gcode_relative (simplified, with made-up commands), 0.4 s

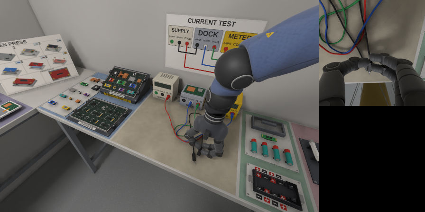R 487 37 31, 0 0 -100, -6 -100 0, 0, tips 0 -17 159, 15 2 160, -15 8 161. Camera 130 37 529, 67 36 -65, 47 -88 0

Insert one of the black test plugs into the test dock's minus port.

G91 G1 X20.7 Y19.1 Z38.9 A4.9 B-4.5 C-19.3 S0.0
M100 (thumb) 0.0 3.2 -1.6
M100 (index) 0.0 -2.5 -1.4
M100 (middle) 0.0 -1.1 -0.8
